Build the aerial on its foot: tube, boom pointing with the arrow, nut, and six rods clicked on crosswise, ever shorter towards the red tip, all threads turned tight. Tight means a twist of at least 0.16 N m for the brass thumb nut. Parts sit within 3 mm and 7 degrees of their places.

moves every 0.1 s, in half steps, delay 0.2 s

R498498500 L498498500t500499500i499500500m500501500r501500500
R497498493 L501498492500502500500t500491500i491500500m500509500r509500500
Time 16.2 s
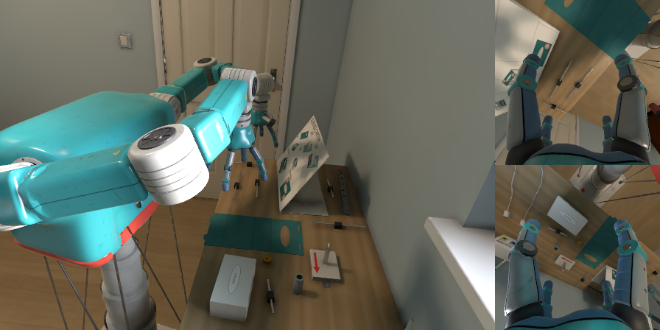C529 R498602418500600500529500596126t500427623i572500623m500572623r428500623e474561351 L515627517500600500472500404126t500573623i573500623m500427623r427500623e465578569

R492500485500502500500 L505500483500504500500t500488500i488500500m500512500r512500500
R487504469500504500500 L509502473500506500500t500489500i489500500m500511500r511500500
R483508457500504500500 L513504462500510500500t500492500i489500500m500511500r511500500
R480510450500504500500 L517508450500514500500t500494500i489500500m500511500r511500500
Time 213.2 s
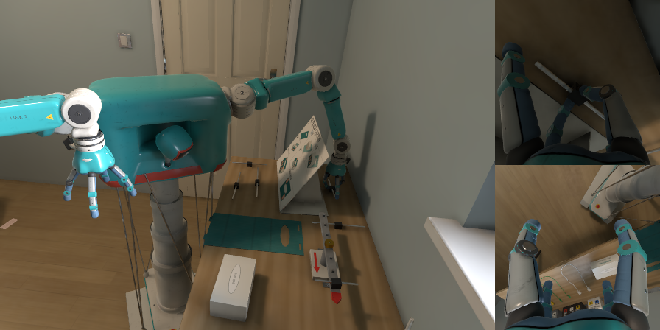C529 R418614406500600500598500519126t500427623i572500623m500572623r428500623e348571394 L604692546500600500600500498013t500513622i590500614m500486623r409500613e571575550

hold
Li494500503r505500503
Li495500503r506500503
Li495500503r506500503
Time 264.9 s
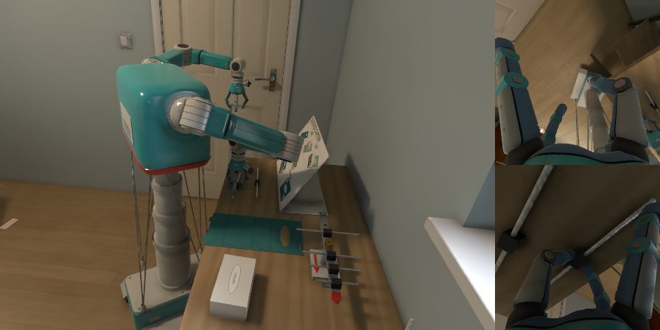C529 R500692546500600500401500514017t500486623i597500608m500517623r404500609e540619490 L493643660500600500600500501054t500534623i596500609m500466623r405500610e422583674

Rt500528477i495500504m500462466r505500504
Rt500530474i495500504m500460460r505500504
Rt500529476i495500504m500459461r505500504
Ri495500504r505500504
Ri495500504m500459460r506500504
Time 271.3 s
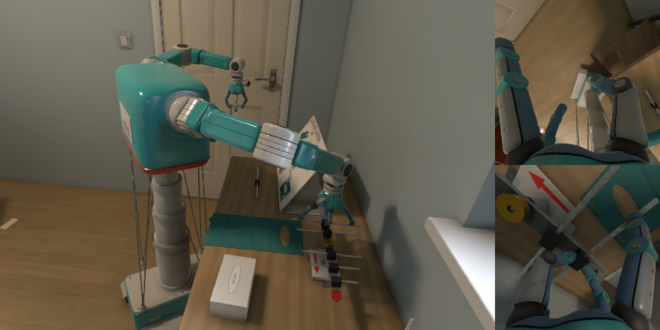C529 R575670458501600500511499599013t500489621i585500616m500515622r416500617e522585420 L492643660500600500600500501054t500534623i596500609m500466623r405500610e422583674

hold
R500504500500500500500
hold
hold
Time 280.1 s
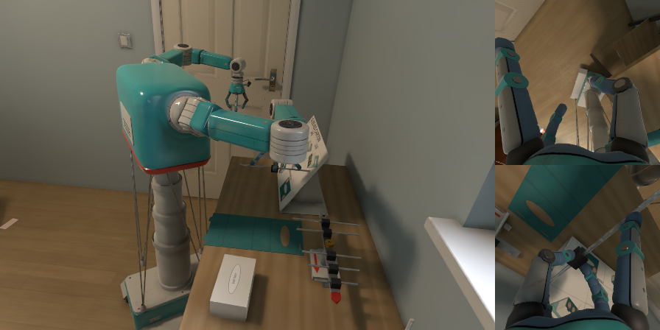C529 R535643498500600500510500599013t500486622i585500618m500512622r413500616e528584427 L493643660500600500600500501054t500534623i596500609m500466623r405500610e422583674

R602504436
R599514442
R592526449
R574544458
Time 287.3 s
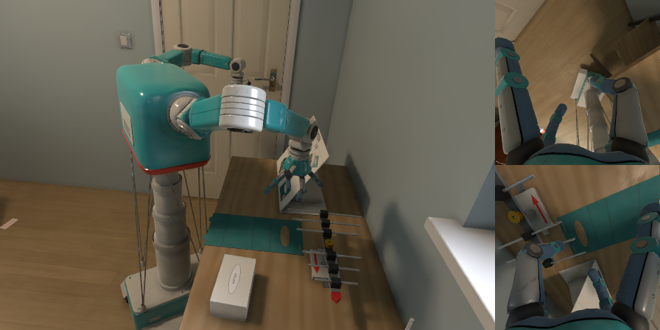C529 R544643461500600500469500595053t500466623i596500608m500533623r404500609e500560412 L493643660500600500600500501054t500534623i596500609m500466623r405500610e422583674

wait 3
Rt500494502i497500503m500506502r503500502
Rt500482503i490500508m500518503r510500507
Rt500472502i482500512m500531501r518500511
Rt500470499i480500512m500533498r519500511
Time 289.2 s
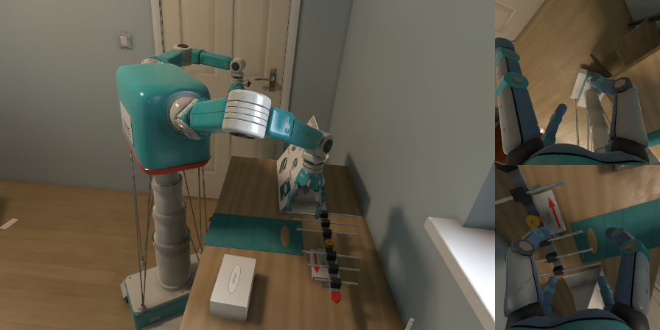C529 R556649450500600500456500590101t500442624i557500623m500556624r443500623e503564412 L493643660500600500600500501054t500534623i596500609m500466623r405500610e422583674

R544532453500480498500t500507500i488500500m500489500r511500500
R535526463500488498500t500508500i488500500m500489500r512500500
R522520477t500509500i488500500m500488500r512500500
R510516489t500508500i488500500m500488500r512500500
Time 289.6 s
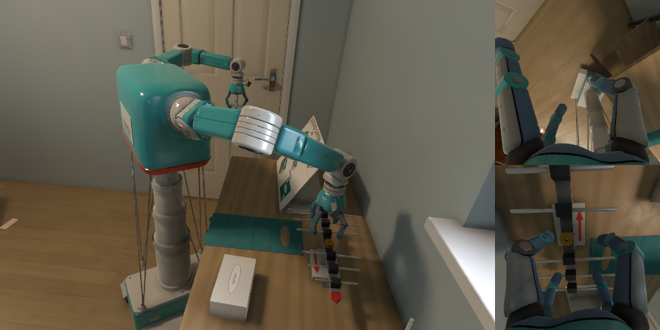C529 R569658437499600500439499579081t500449624i544500623m500543624r456500623e509573412 L493643660500600500600500501054t500534623i596500609m500466623r405500610e422583674

Rt500511500i494500500m500494500r506500500
Rt500512500i494500500m500494500r506500500
Rt500510499i498500499m500498499r502500499
Rt500509497i484500495m500484495r517500495
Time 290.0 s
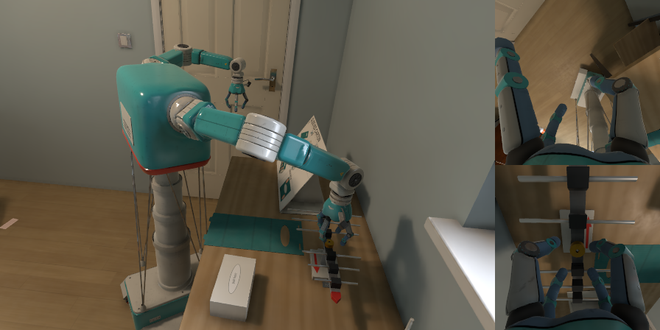C529 R572662434499600500437499578057t500460624i531500624m500531624r469500624e511577413 L493643660500600500600500501054t500534623i596500609m500466623r405500610e422583674

R500498498t500504500i499500500m500499500r502500500
Rt500508498i490500497m500489497r510500497
R498498500t500501501i506500502m500506502r494500502
hold
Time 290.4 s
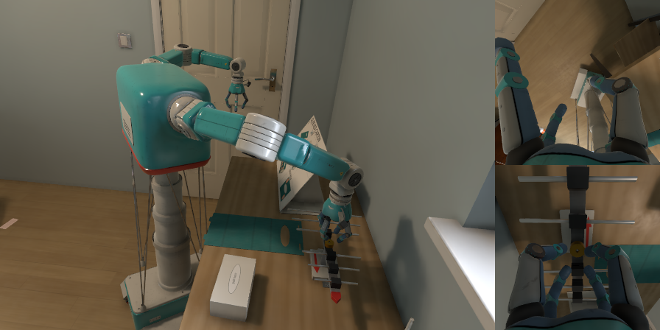C529 R572662434500600500438500578037t500472622i522500621m500522621r478500621e511577413 L493643660500600500600500501054t500534623i596500609m500466623r405500610e422583674

Rt500497501
hold
hold
R500496500
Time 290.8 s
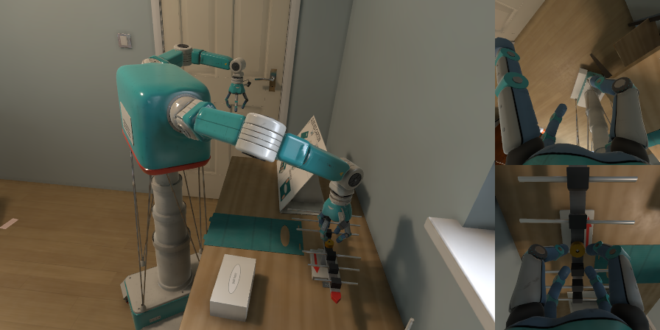C529 R572662434500600500438500578041t500473623i527500623m500527623r473500623e511577412 L493643660500600500600500501054t500534623i596500609m500466623r405500610e422583674

R500494500
hold
R498494500
R496486499
R493478503
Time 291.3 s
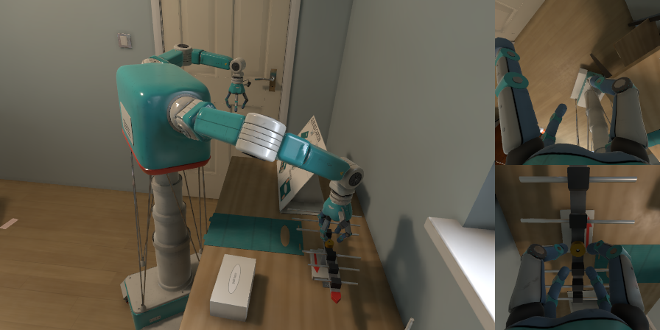C529 R572662434500600500438500578042t500472623i527500623m500528623r473500623e511576413 L493643660500600500600500501054t500534623i596500609m500466623r405500610e422583674

R486470510
R477464516
R467460525
R458460531
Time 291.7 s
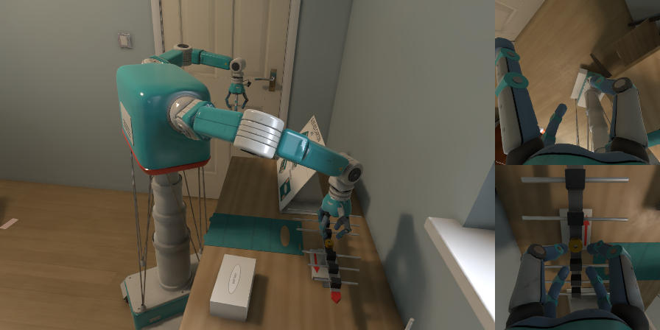C529 R571658435500600500437500578042t500472623i527500623m500528623r473500623e509574412 L493643660500600500600500501054t500534623i596500609m500466623r405500610e422583674

R449462538
R442462545
R439462547
R444468543
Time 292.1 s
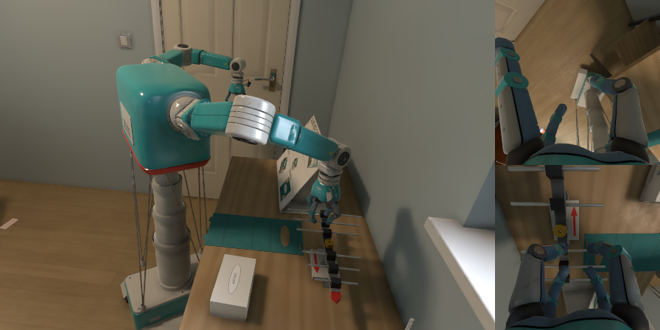C529 R562650442500600500437500578042t500472623i527500623m500528623r473500623e504565412 L493643660500600500600500501054t500534623i596500609m500466623r405500610e422583674

R459478530
R477486518
R488492508
hold
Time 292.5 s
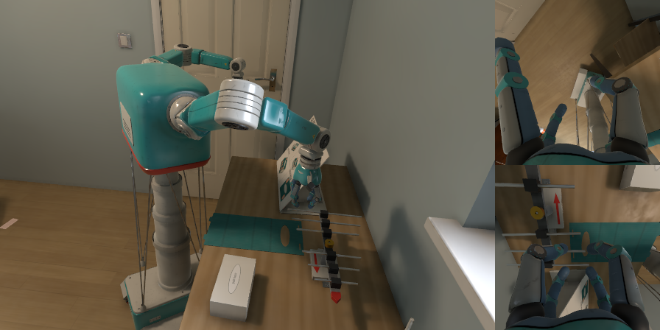C529 R550644451500600500437500578042t500472623i527500623m500528623r473500623e498558412 L493643660500600500600500501054t500534623i596500609m500466623r405500610e422583674

hold
hold
hold
hold
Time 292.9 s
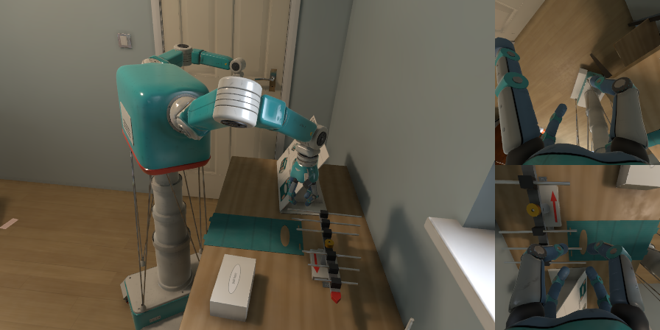C529 R549643452500600500437500578042t500472623i527500623m500528623r473500623e497557412 L493643660500600500600500501054t500534623i596500609m500466623r405500610e422583674

hold
hold
hold
hold
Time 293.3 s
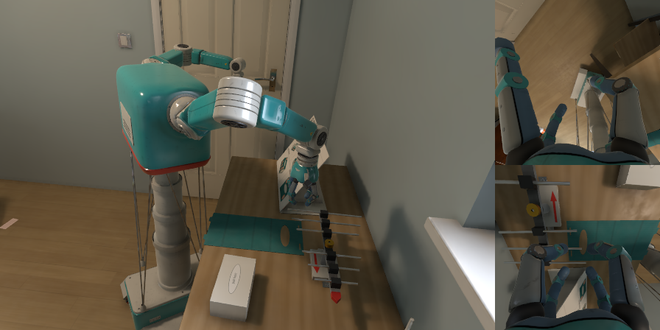C529 R549643452500600500437500578042t500472623i527500623m500528623r473500623e498557412 L493643660500600500600500501054t500534623i596500609m500466623r405500610e422583674

hold
hold
hold
hold
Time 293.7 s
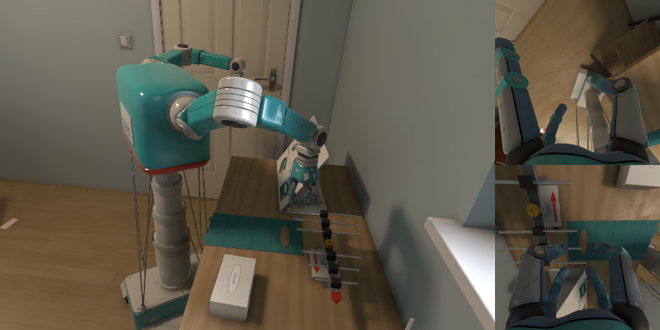C529 R549643452500600500437500578042t500472623i527500623m500528623r473500623e498557412 L493643660500600500600500501054t500534623i596500609m500466623r405500610e422583674

done
